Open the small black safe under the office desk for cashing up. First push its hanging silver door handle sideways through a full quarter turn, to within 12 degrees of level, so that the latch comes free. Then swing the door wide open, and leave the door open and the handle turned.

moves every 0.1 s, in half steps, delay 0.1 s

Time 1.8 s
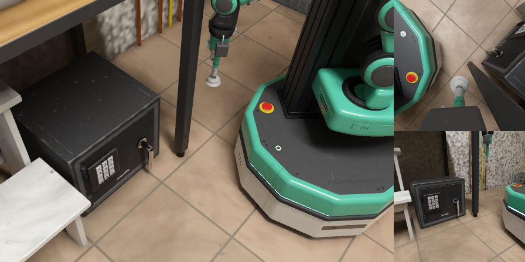C549 R531696466501600500401501489040e595582451

hold
R500510490501500504500
R504528476502502509500
R501552461501504515500
R495574452501506521500
R488586450500508525500
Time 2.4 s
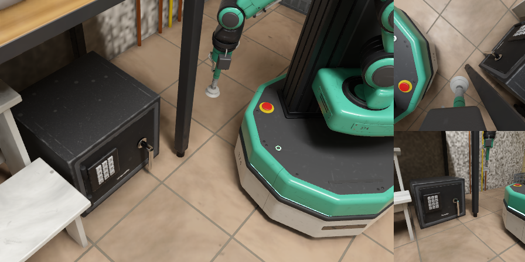C549 R531704460493600501401493491040e595583450

R478590454500508527500
R471592460500508527500
R466594463497506528500
R461594468495506530500
R459594474497508530500
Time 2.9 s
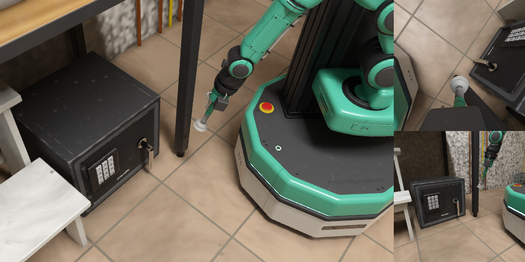C549 R524730448470595501405470498040e584593446

R459594476498512533500
R458594479500514533500
R455588491505518530500
R451580500512522528500
R448572510517524523500
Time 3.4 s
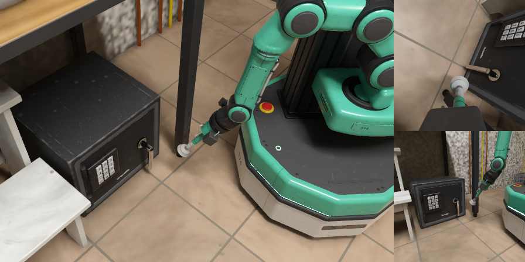C549 R512755444447584509416446509040e568617440

R446564520518526519500
R447552522517524516500
R455538516514518512500
R469520509508510508500
R487506503
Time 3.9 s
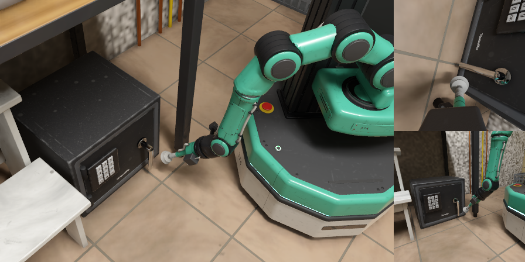C549 R499769448440573531427433516040e560641431

hold
hold
hold
R496502501
R482512506503502503500
R468520513505504505500
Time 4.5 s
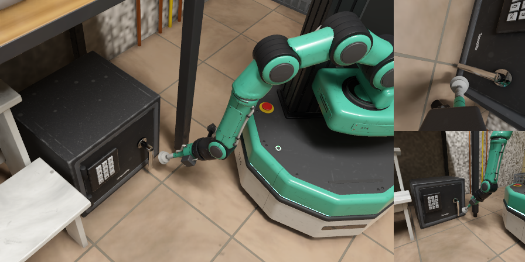C549 R496771449438571533429431516040e560645430

R463522509505502505500
R461516501503502505500
R465506490503502503500
R468492480
R463482473501500504500
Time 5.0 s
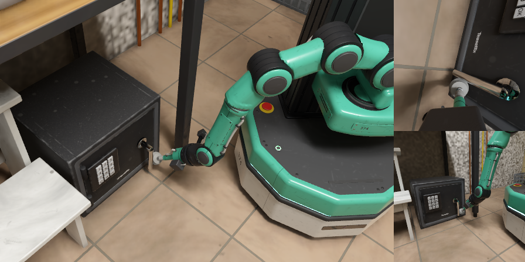C549 R489775450438569537431429515040e558653430

R457478465502500507500
R448472459504500507500
R442466457504500509500
R438460452503502511500
R433454447505504512500
